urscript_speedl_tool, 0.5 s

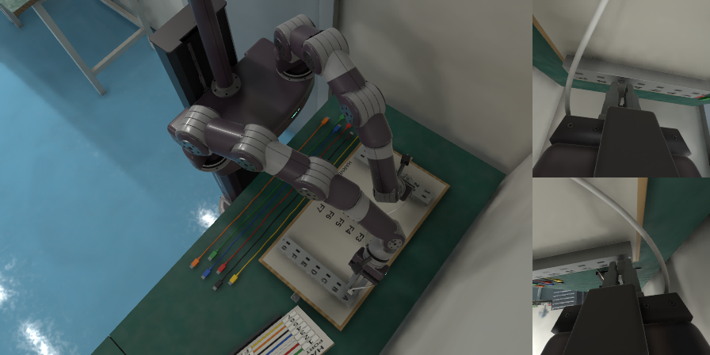R 133 1232 210, -40 79 -47, 75 -1 -66, 15. L 316 1231 541, 40 79 46, -76 0 66, 15. Base. Camera 1305, -9 90 42, 99 10 0

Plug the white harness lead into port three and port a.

speedl(in_tool([0.014, -0.001, 0.020, 0.00, 0.00, 0.00]), a=5) # right
rq_move(255) # right
speedl(in_tool([0.016, 0.001, 0.019, 0.01, 0.00, -0.01]), a=5) # left
rq_move(255) # left
set_base([0.000, 0.000, 0.000])
